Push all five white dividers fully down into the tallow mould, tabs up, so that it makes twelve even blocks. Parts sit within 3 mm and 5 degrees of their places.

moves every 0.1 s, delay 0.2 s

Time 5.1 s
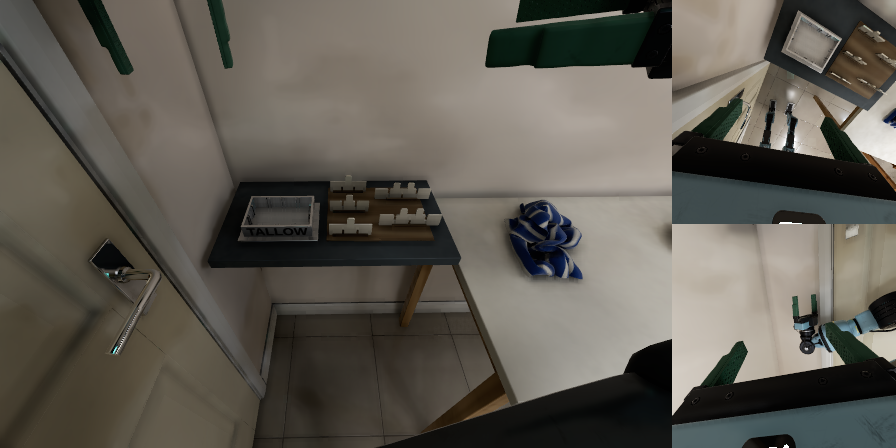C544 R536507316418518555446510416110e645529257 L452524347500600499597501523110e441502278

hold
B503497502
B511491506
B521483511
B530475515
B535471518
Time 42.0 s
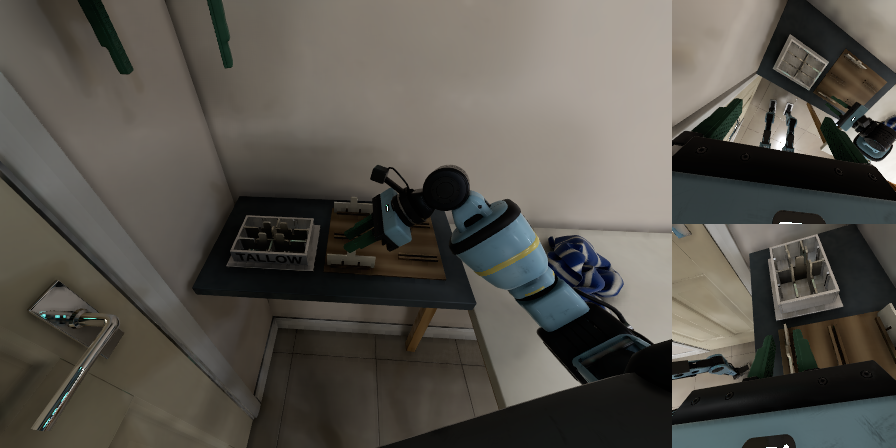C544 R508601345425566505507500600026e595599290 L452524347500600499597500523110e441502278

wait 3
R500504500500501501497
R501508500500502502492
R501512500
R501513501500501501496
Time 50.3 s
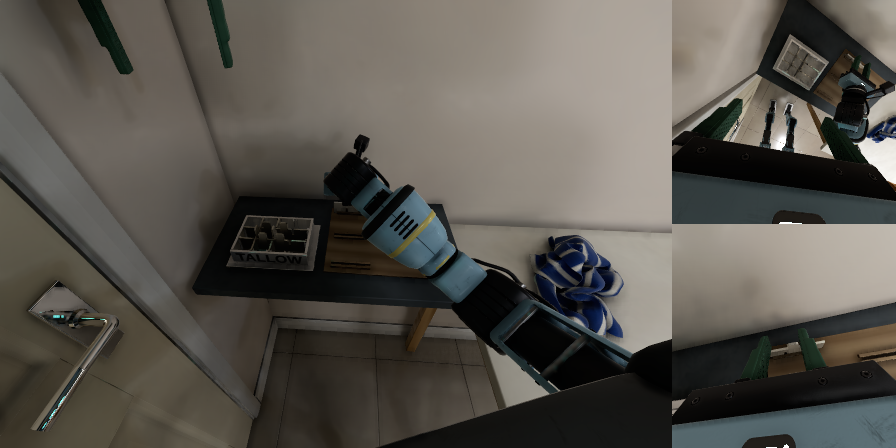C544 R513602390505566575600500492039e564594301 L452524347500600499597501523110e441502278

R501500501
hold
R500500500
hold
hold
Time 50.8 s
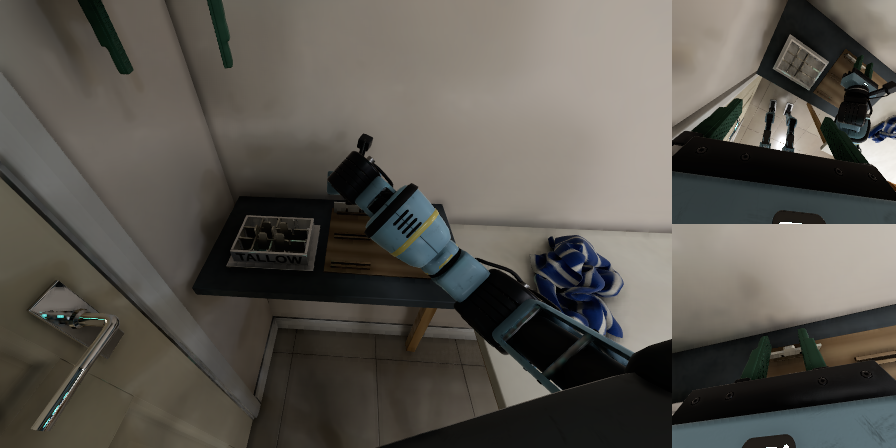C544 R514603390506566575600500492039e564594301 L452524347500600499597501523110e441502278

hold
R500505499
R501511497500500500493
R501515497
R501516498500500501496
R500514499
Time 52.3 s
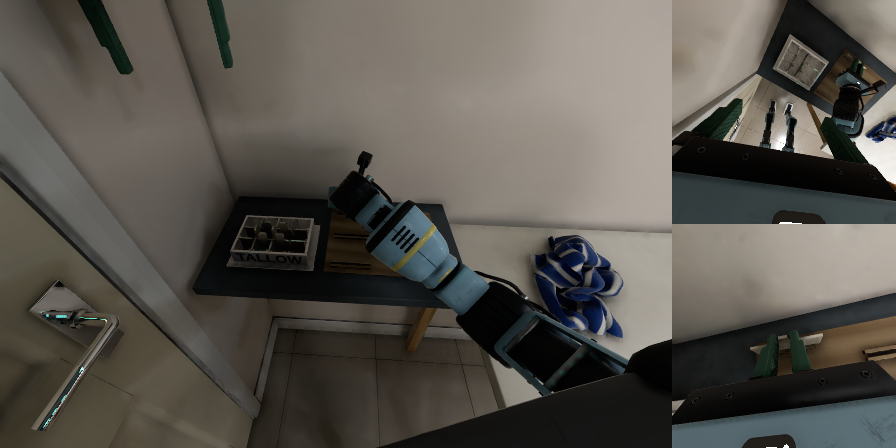C544 R514612389505566575600501492017e565598298 L452524347500600499597501523110e441502278

R496476497500496500500
R492471494500491500500
R486472489500483500500
R480477485500477500500e515494504
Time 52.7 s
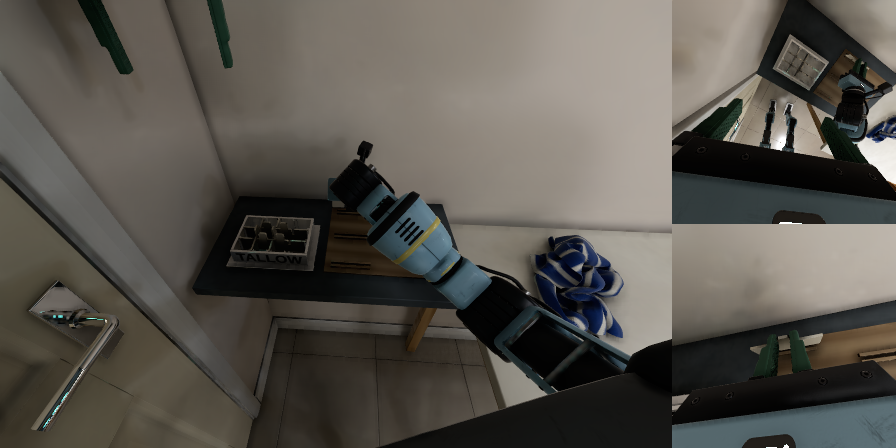C544 R511601387498566575600501502017e566596300 L452524347500600499597501523110e441502278

R477485483500474499500
R477491483499473499500
R476496482499473500500
R477498483500473501500
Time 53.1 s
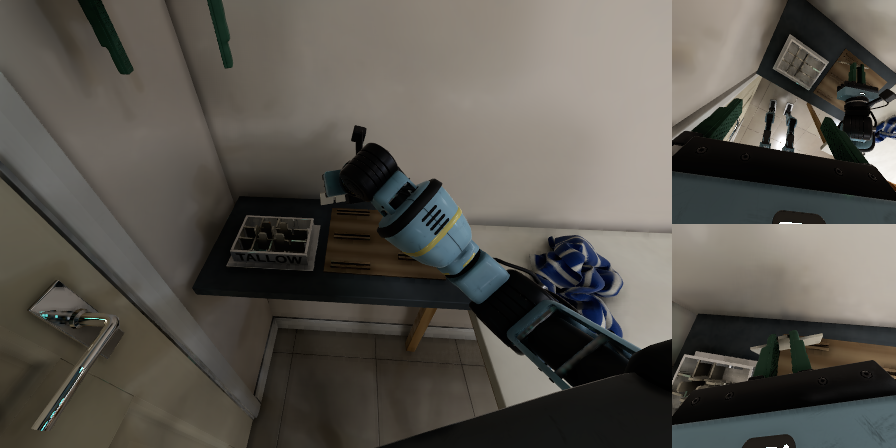C544 R502594380470566569592500540017e572594301 L452524347500600499597501523110e441502278

R477499482500473501500
R478500483499473500500
R477501483499473500500
R477501483499473500500
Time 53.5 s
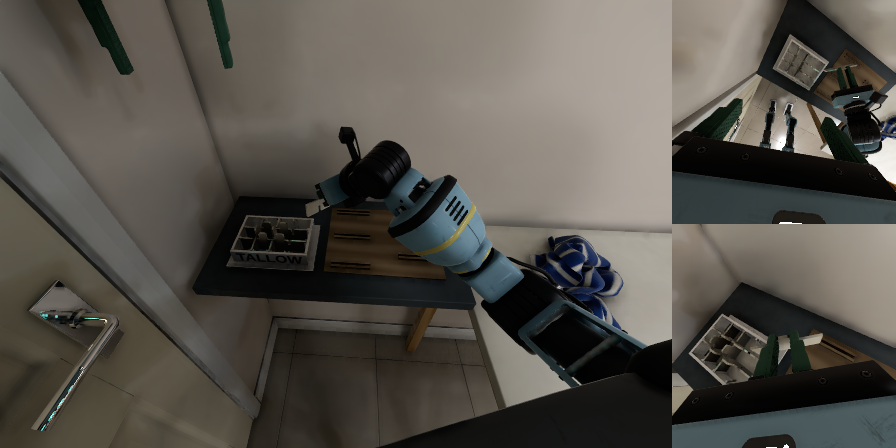C544 R493593374448566554573501569017e575593302 L452524347500600499597501523110e441502278

R477501482500473500500
R477501482500473500500
R479503483499474500500
R481502485499476501500
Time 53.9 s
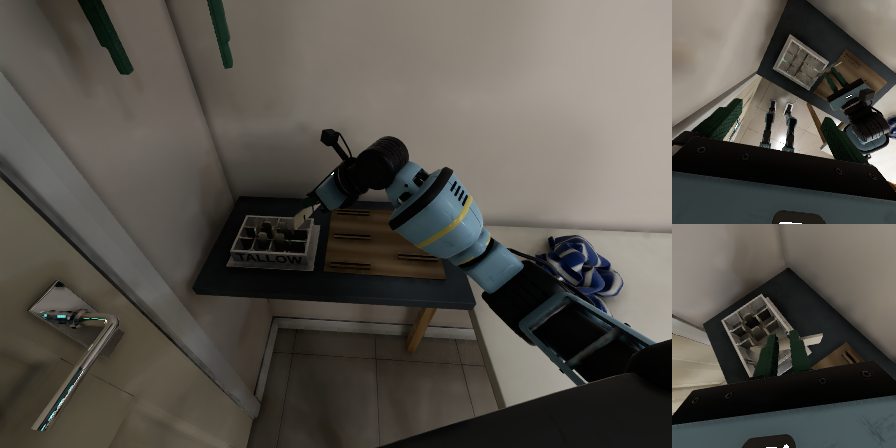C544 R483594366430565530540501592017e574590304 L452524347500600499597501523110e441502278

R485502487500481501500
R489501491500486500500
R493501494500491500500
R496501497500495500500
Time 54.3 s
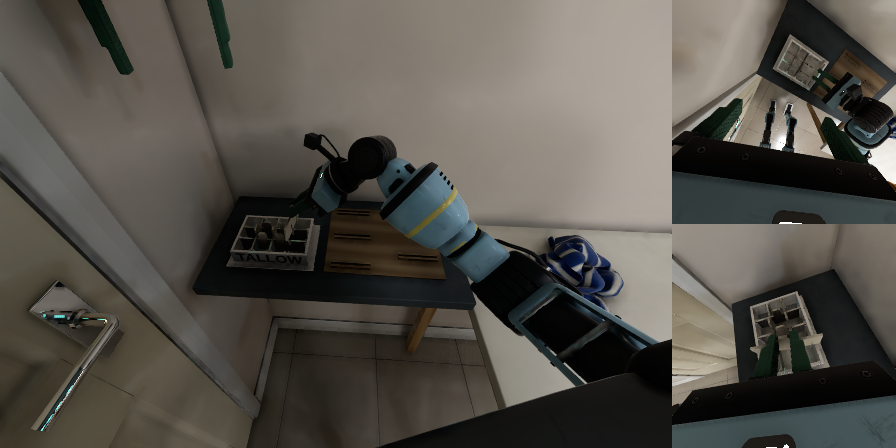C544 R476594361424564508512501599017e569587306 L452524347500600499597501523110e441502278

R498502498
R499501499500499500500
hold
hold
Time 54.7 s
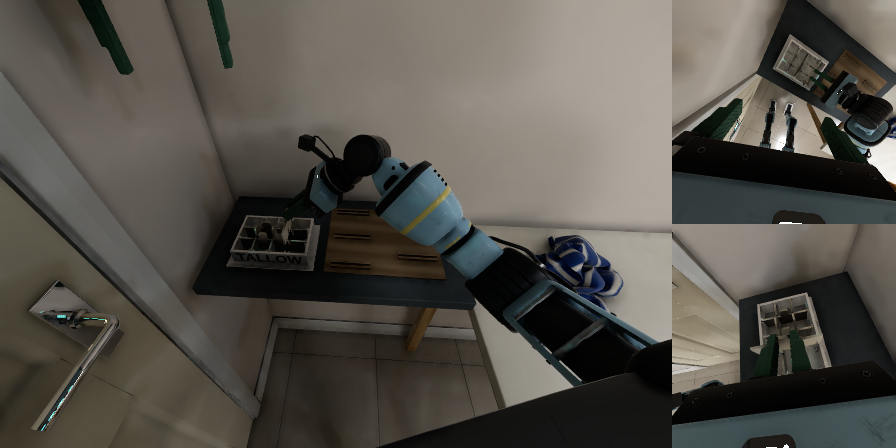C544 R475595360424564505507501600017e568587306 L452524347500600499597501523110e441502278

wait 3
R500505501
R500510501
R500512501501500500500
R500511501
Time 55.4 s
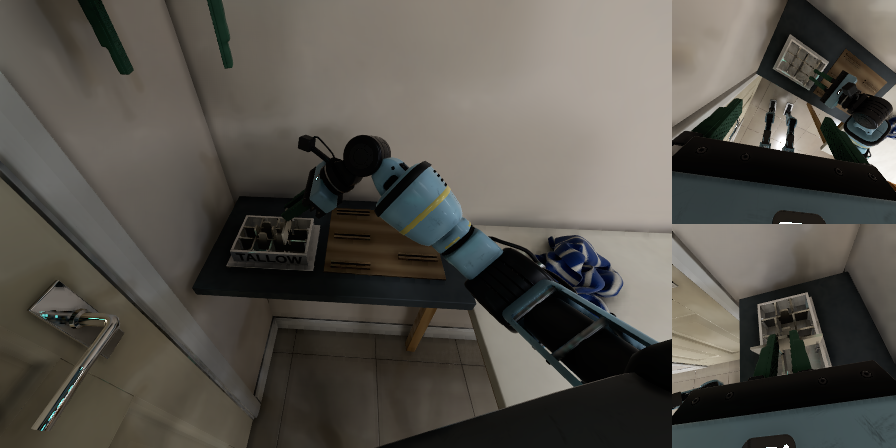C544 R475596360424564505507501600017e568588306 L452524347500600499597501523110e441502278

R501511500
R500510500
R500510500
R500511500500500501500
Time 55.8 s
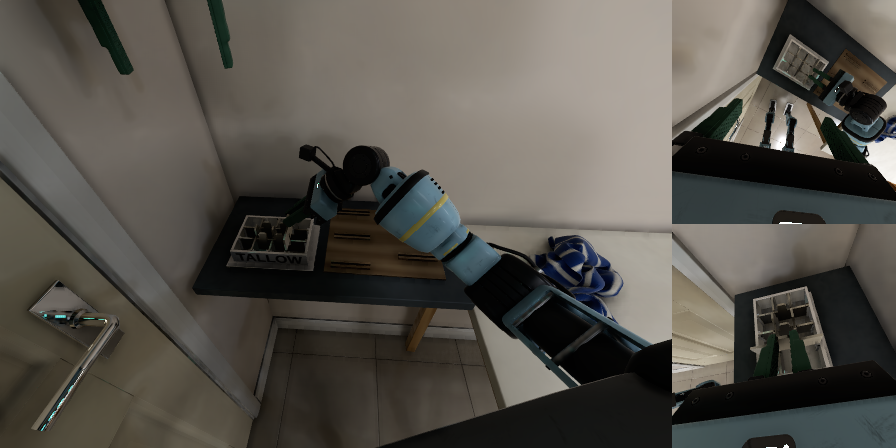C544 R475601360424564505507500600017e568589304 L452524347500600499597501523110e441502278

R500513500
R500513500
R500510500
R500512500
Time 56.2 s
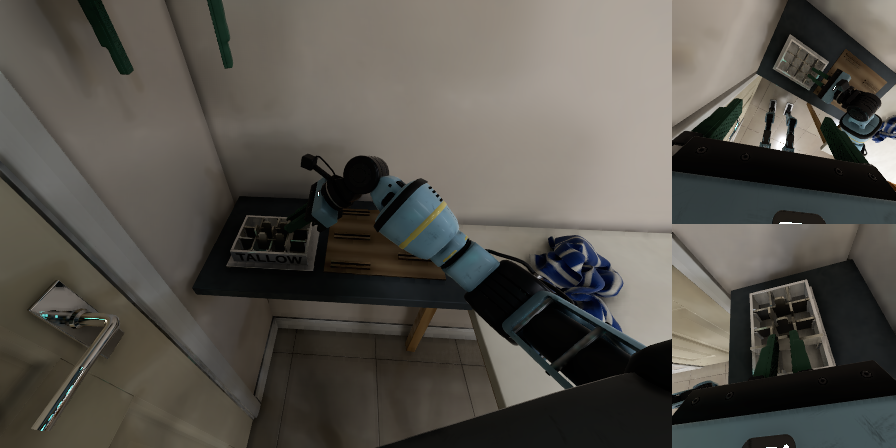C544 R475606360423563505507500600017e568592303 L452524347500600499597501523110e441502278

R499509500
R500505500
hold
hold
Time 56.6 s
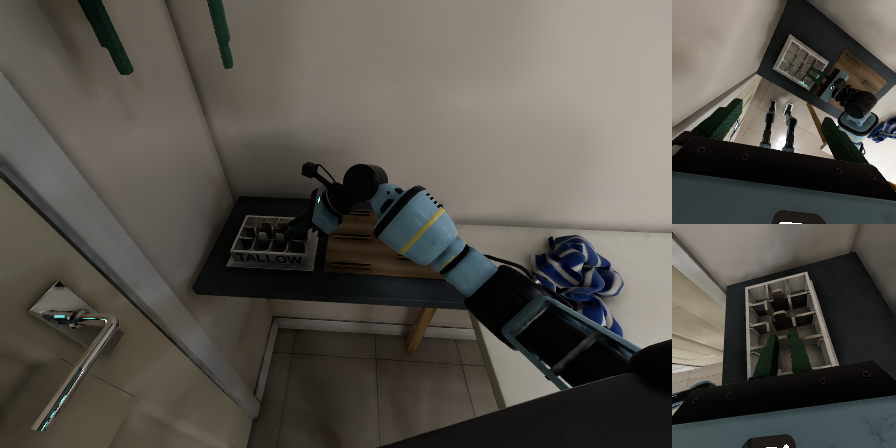C544 R475610360423564505507500600017e568593302 L452524347500600499597501523110e441502278

hold
R500501500500500499512
hold
hold
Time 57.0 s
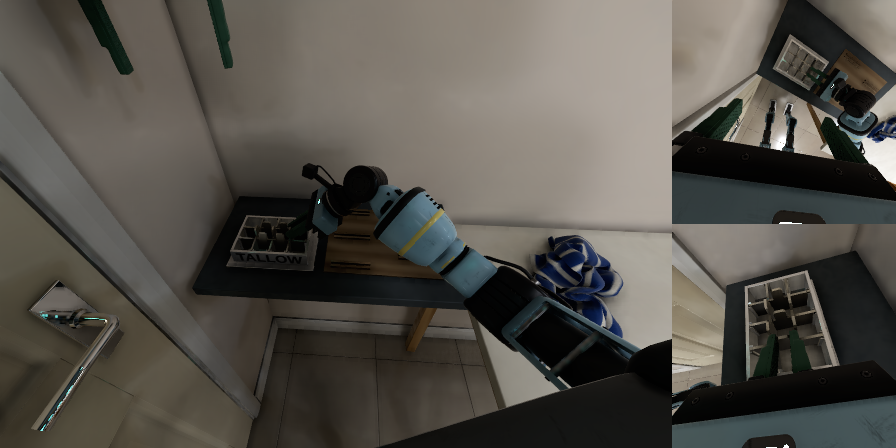C544 R475610360423564505507501600022e568593302 L452524347500600499597501523110e441502278

hold
R500498500
R500493500
R501486500500500500507
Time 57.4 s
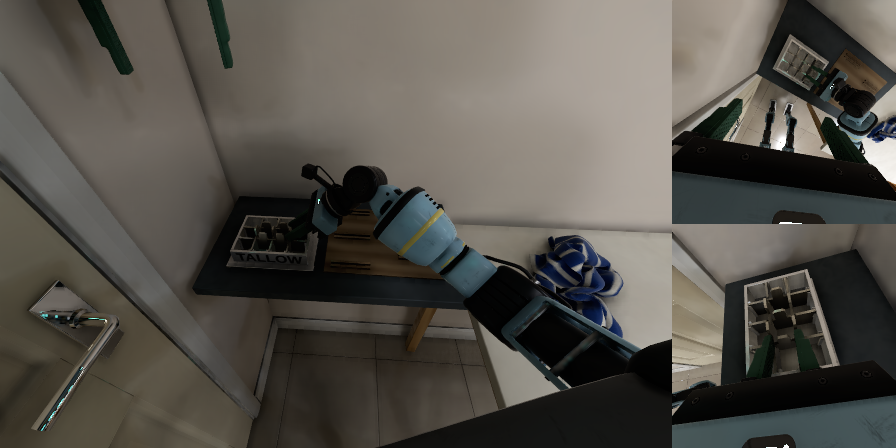C544 R475610360423564505507500600029e568593302 L452524347500600499597501523110e441502278

R504477500
R509472500500500500540
R519470499500500500540
R528473498500500500540
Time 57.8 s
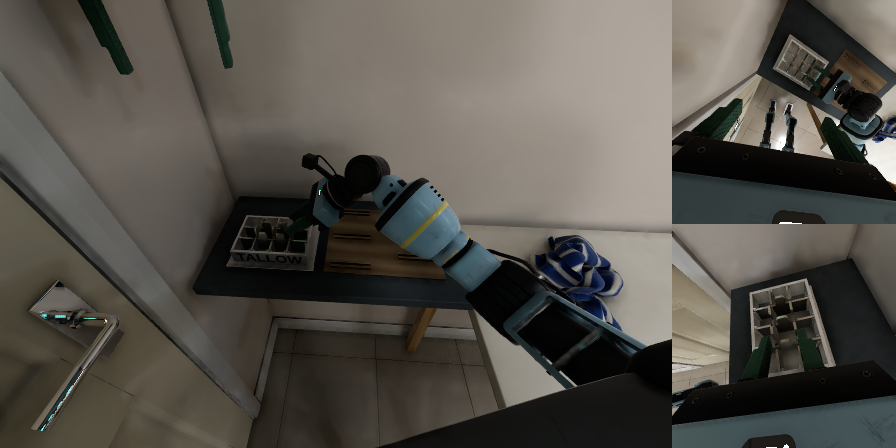C544 R478599360423564506507500600057e570590304 L452524347500600499597500523110e441502278

R527479498500500500540
R521485498500500500531
R513491499
R507495500
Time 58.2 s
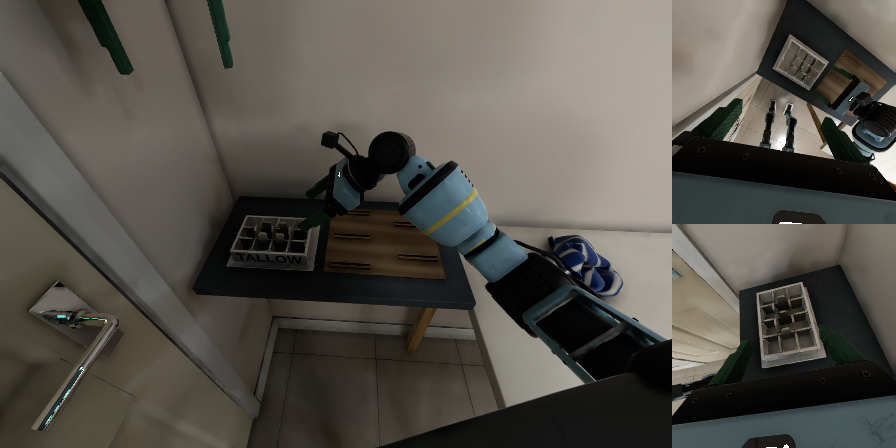C544 R487591359423564506508500600107e577588305 L452524347500600499597501523110e441502278

R503497500
R502498500
hold
hold
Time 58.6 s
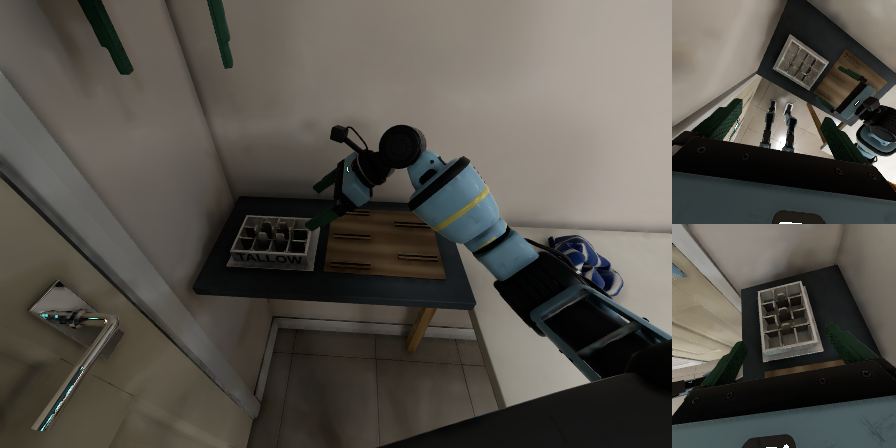C544 R490590359423564506507500600110e579587305 L452524347500600499597501523110e441502278

hold
hold
hold
hold
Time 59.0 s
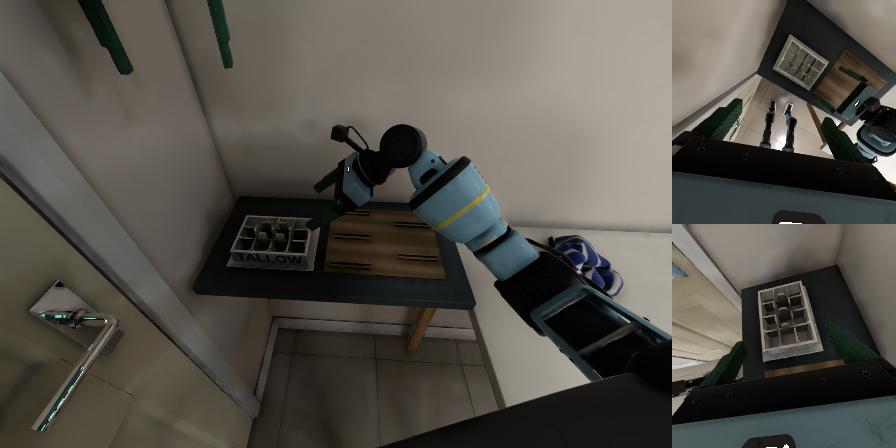C544 R490590359423564506507500600110e579587305 L452524347500600499597501523110e441502278

hold
hold
hold
hold
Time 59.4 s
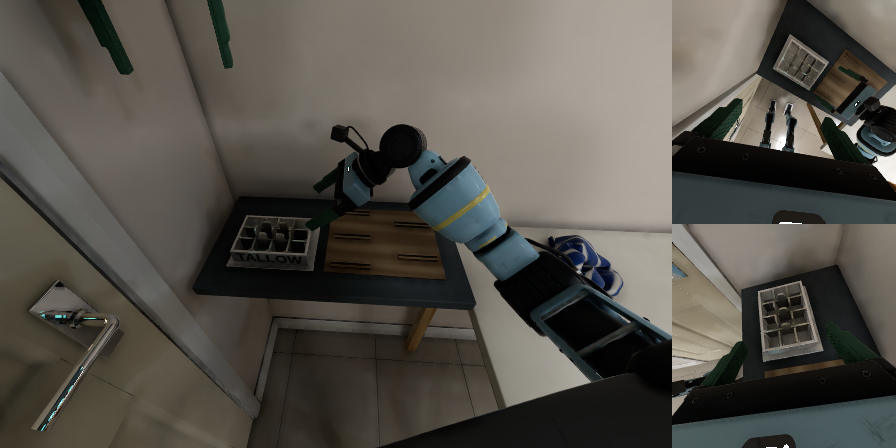C544 R490590359423564506507500600110e579587305 L452524347500600499597501523110e441502278

done
